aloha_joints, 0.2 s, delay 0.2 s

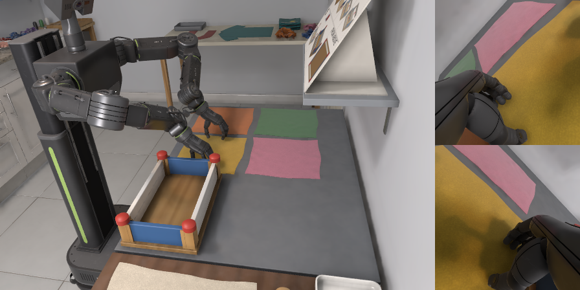R joints 97 32 -124 114 41 -63 105, 504 -95 18, 0 0 -100, 100 -3 0, 48, tips 12 9 105, 18 69 105, 3 70 105, -11 70 102, -22 69 93. L joints 89 35 -113 113 39 -67 94, 509 90 19, 0 0 -100, -100 3 0, 48, tips 12 -9 104, 17 -69 105, 4 -70 105, -10 -70 102, -23 -72 92. Torso joints 645. Base. Camera 829 -1072 713, -22 82 -52, 97 22 -7
[1.547, 0.615, -1.969, 1.975, 0.682, -1.162, 1.647, 0.59, 0.012, -0.009, 0.104, 0.017, -0.069, 0.105, 0.004, -0.070, 0.105, -0.010, -0.070, 0.102, -0.023, -0.072, 0.092, 1.701, 0.551, -2.160, 1.998, 0.715, -1.106, 1.831, 0.59, 0.012, 0.009, 0.105, 0.018, 0.069, 0.105, 0.003, 0.070, 0.105, -0.011, 0.070, 0.102, -0.022, 0.069, 0.093, 0.645, 0.000, 0.000, 0.000]

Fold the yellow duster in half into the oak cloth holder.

[1.532, 0.613, -1.973, 1.967, 0.665, -1.156, 1.653, 0.59, 0.013, -0.009, 0.105, 0.017, -0.070, 0.105, 0.004, -0.069, 0.105, -0.011, -0.070, 0.102, -0.023, -0.072, 0.092, 1.683, 0.544, -2.165, 1.986, 0.698, -1.102, 1.840, 0.59, 0.012, 0.009, 0.105, 0.018, 0.069, 0.105, 0.003, 0.070, 0.105, -0.011, 0.070, 0.102, -0.024, 0.072, 0.091, 0.645, 0.000, 0.000, 0.000]
